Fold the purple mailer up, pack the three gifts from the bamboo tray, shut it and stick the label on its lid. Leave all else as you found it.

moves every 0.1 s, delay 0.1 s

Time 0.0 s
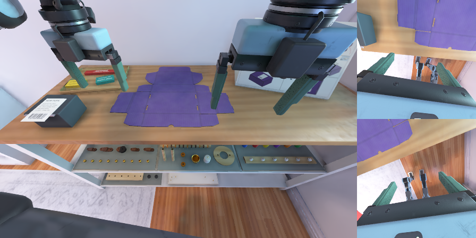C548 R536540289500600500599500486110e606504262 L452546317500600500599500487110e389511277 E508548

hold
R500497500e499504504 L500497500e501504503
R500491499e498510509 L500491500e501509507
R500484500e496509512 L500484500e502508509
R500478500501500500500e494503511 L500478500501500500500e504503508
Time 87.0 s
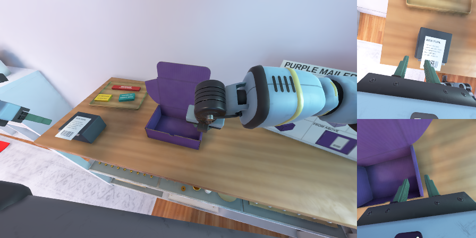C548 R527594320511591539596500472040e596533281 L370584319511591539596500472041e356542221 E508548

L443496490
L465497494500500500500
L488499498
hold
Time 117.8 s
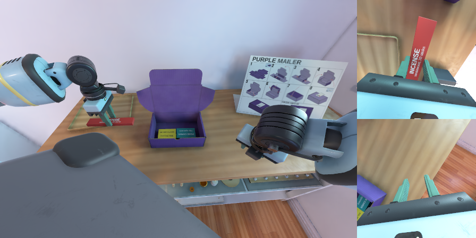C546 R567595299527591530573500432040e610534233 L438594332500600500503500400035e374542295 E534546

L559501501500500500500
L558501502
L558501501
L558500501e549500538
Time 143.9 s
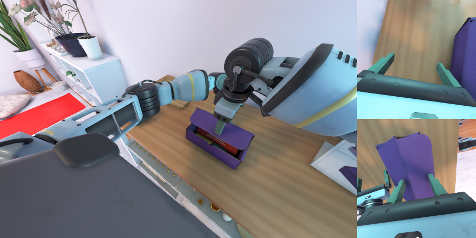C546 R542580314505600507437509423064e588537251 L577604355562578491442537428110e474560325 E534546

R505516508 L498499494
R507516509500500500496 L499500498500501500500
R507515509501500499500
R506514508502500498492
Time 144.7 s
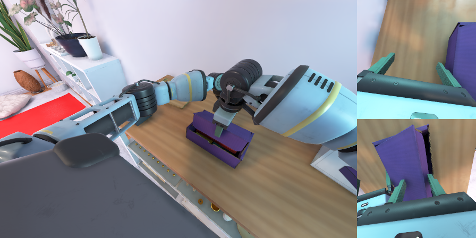C546 R545591318511598515438518424057e588542251 L577603353562578490442537428109e472560326 E534546

R499515498512500490500
R499513498510500492504
R498508496501500499500
R496504494492500507509
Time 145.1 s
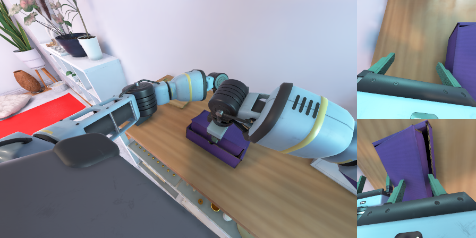C546 R543595316519595525440532426062e590544251 L577603353562578490442537428109e472560326 E534546

R496501495485500512500
R496500494482500514510
R495503494486500512500
R495508494491500507500 L497499503
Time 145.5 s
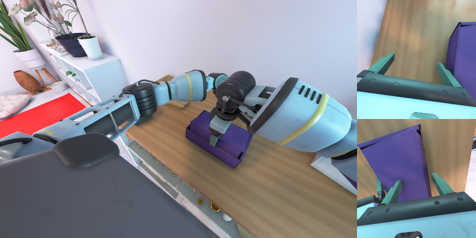C546 R542596314502600504437505423079e588546251 L576603353562578490442537428110e472560326 E534546

R496511495 L483493518
R497511497 L467486535501500500460e480491508
R498511499 L458483542502499500460e474488510
R499510499 L457484540505498500460e469491509
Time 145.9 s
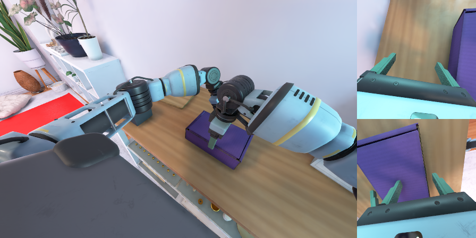C546 R541600313500600501437501422079e588549252 L565599365562578491442538428089e465557329 E534546

R500506499 L455486536509496501460e462492509
R500501501500500502481 L454485533512495501460e457491508
R500488510502500507500 L455485532513495501470e457491505
R501474518504500513460 L455486532513495501500e460492503
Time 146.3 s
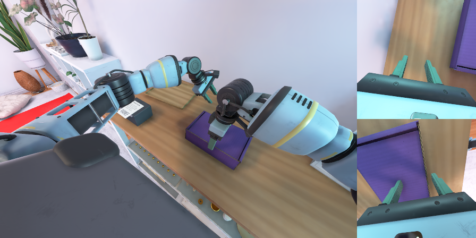C546 R541600315496600502437499422060e588550251 L545592380561579508446549432031e447554332 E534546

R511469515504500512460 L455486531513494500500e460491501
R523475505503500508460 L454486530513494500500
R536482494502501505469 L455486527512495501500
R544486485 L455488522512495501500
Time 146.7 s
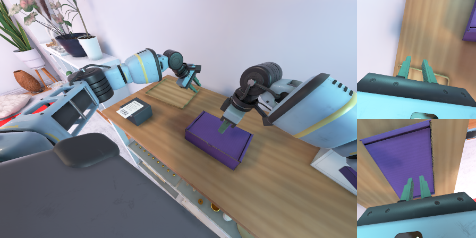C546 R550589317483598507437495423003e596547247 L525586393559576528451561438030e431550331 E534546

R548488482500500500500 L455492511510495500500
R547489482 L454496498508496499500
R547489482 L454500485507497499500
R545489483 L455504475506497499500
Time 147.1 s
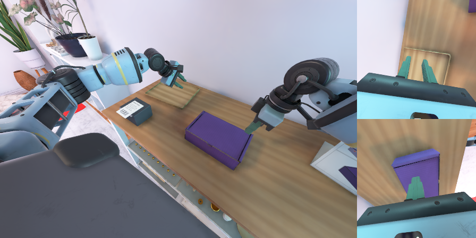C546 R570584309483598508437495423000e609546235 L505584393557570542455570444030e410550325 E534546

R528493489 L456504470505497499500
R509498496 L455505470504497499500
L455506471504497498500
L455506470504498498500
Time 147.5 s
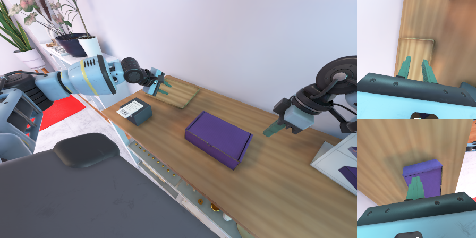C546 R578582307482598507437495422000e612545232 L485586380556566550460575447030e389548312 E534546

L455505469504498499500
L455505470505497499500
L456505470505497499500e467483454
L456505470504498499500e470486450
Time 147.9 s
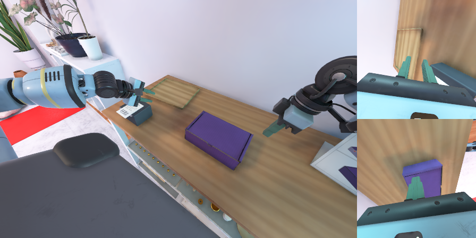C546 R578582307483598507437494423000e612545232 L468588368555561557463579451030e376542298 E534546

L455505470504498498500
L455505470505497498500
L455505470505497499500
L456505471504497499500
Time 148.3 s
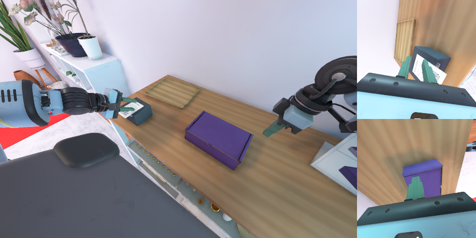C546 R578582307483598507437494423000e612545232 L449590355554555563467583456030e365536275 E534546

L455505471504497499500
L459504472505498499500
L474502483503499499500
L492501495
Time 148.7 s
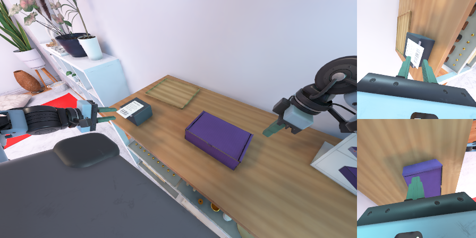C546 R578582307483598507437495423000e612545232 L430592343553550569470587460030e361529249 E534546

L500501501
hold
hold
hold
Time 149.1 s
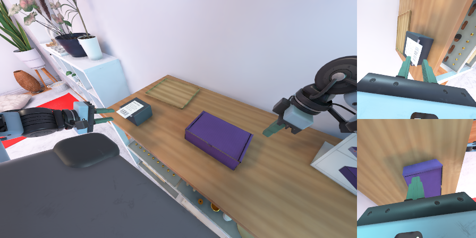C546 R578582307483598507437495423000e612545232 L430592342553550569470587460030e361529249 E534546

L499500500
R500500500
hold
hold
L505510509
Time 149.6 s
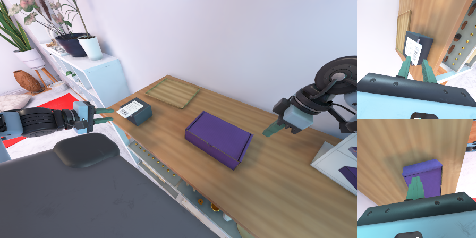C546 R577582307483598507437495423000e612545232 L429592342553550569470587460030e361529248 E534546

L509519517
L510517518
L509510514
L508505510e500518510
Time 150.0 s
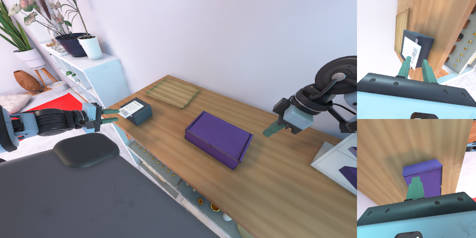C546 R578582307483598507437495423000e612545232 L432598348553550569470587460030e361537255 E534546

L507503509e501513510
L504501506
hold
hold
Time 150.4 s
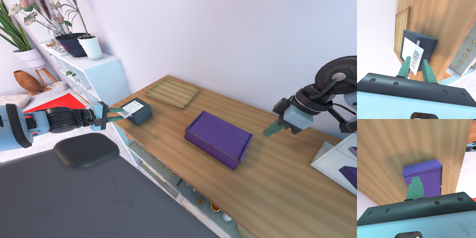C546 R578582307483598507437495423000e612545232 L435599352553550569470587460030e361542259 E534546

L500500499500500500470
hold
hold
hold
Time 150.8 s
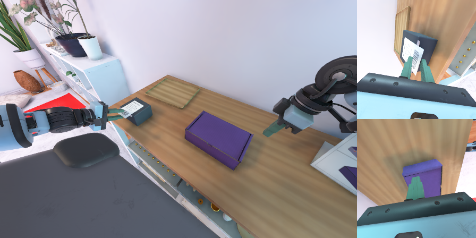C546 R577582307483598507437495423000e612545232 L435599352553550569470586460015e361542259 E534546

hold
hold
hold
hold
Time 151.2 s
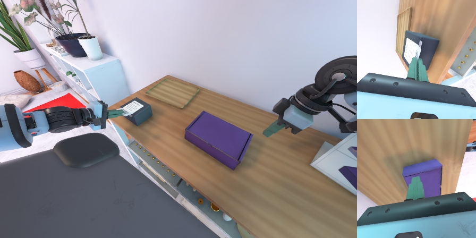C546 R577582307483598507437495423000e612545232 L435598352553548569470588462002e360543258 E534546

L501496501
L502486503
L501478502
L500471500
